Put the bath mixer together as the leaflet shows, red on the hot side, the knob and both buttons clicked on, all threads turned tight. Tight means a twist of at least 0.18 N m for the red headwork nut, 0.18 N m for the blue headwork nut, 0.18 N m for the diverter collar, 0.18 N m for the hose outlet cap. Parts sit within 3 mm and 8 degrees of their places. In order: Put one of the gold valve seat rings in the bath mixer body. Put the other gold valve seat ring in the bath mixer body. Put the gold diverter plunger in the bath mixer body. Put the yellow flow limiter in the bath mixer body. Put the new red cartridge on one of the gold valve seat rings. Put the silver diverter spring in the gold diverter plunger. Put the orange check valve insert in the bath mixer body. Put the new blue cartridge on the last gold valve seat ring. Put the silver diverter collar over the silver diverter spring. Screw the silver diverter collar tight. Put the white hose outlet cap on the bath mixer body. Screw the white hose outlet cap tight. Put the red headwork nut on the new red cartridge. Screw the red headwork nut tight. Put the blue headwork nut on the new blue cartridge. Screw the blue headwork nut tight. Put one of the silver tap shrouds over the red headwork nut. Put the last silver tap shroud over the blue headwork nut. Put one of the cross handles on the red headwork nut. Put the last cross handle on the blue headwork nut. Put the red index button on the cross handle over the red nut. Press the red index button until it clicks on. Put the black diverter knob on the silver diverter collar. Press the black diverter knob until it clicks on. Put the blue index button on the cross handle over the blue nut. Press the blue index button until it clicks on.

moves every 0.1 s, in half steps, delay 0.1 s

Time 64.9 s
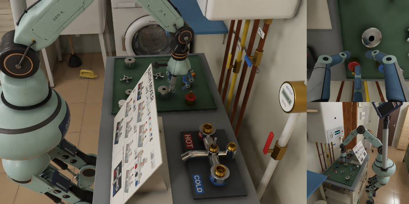C542 R524683485500600500544500590043t500471646i526515646m475515647e463562465

R500510604
R502510603
R504508604
R507508604
R506508601
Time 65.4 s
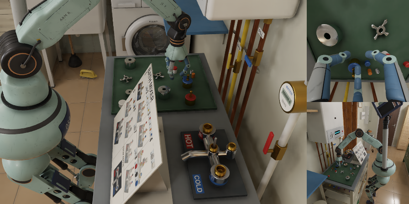C542 R524686513500600499544501590043t500471646i526515646m475515647e464570480

R506508591
R507506572
R505504547
hold
R501500503
